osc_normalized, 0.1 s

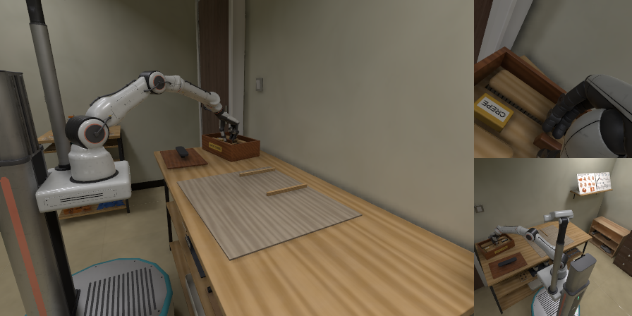R 805 405 94, 2 2 -100, 98 21 2, 26, tips 21 43 177, 33 90 178, 9 91 178, -14 57 93, -31 55 84. Base. Camera 206 -1053 440, 40 87 -29, 91 -41 1

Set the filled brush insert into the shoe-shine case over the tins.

[-0.045, -0.002, 0.082, 0.000, 0.000, 0.000, 0.21, 0.000, -0.037, 0.000, 0.000, 0.032, 0.000, 0.000, 0.019, 0.001, 0.000, 0.000, 0.000, 0.000, 0.000, 0.000, 0.000, 0.000, 0.000]
